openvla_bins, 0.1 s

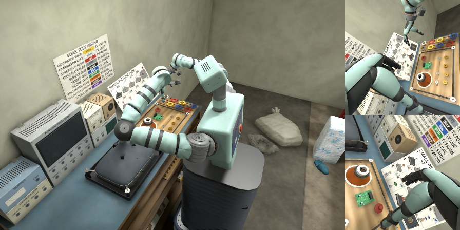R -56 -199 1534, 0 78 63, -100 1 -2, 81, tips 13 -10 103, 20 89 104, 6 90 105. L -64 -106 1208, 3 74 67, 33 63 -70, 60, tips 13 11 103, 13 -88 104, 5 -37 63. Base. Camera 1868, 0 -78 -63

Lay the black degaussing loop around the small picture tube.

128 128 128 128 128 128 255 128 128 128 128 128 128 128 128 128 134 129 132 124 129 133 189 128 128 128 128 128 128 128 128 128 128 128 128
